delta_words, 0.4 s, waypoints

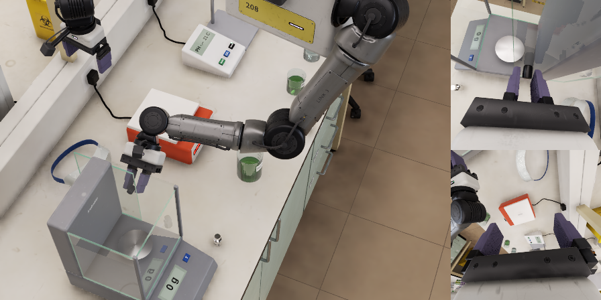R -341 1200 1215, 0 100 0, -83 0 56, 94. L -235 1434 991, -31 61 -73, -92 0 39, 22. Base. Camera 2527, 0 79 61, 100 0 0

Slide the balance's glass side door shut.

L right 5 near 2 tipaway 0 close 9 B500500500
